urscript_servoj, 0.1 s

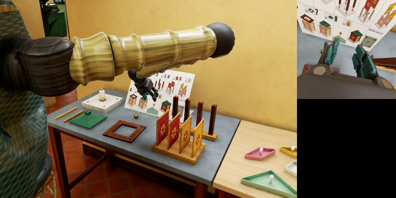R joints 99 58 56 114 39 61 97, 777 -359 175, 60 -21 -77, -33 -94 0, 50. Torso joints 776. Base. Camera -474 -565 718, 90 16 -41, 17 -98 0
servoj([1.7229, 1.0136, 0.9799, 1.9913, 0.6761, 1.0723, 1.6897])
rq_move(142)
set_torso([0.776])
set_base([0.000, 0.000, 0.0000])

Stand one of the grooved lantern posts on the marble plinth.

servoj([1.7907, 1.1091, 0.9739, 2.0308, 0.7342, 1.0625, 1.5903])
set_base([0.000, 0.000, -0.0001])
